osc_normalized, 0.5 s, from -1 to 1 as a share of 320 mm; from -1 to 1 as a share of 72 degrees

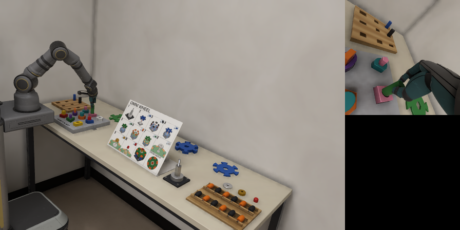R 498 -22 902, 6 2 -100, 75 66 6, 3, tips 15 28 104, 15 48 106, 5 38 53. Base. Camera -680 -1651 1597, 74 58 -33, 65 -75 13

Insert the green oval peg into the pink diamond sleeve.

[0.006, -0.003, -0.003, 0.000, 0.000, 0.000, 1.00, 0.004, -0.002, 0.002, 0.000, 0.000, 0.000, 0.000, 0.000, 0.000, 0.000, 0.000, 0.000]
